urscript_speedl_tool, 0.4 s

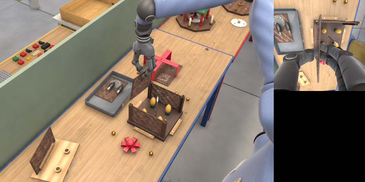R 54 881 982, 4 99 -12, 82 -11 -56, 0, tips 0 -13 176, 15 9 179, -15 9 178. Base. Camera 1161, 2 72 70, 100 -2 0

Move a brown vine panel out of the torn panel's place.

speedl(in_tool([0.001, -0.002, 0.025, 0.00, 0.07, 0.01]), a=5)
rq_move(254)
set_thumb([0.000, 0.000, 0.000])
set_index([0.000, 0.000, 0.000])
set_middle([0.000, 0.000, 0.000])
set_base([0.000, 0.000, 0.000])
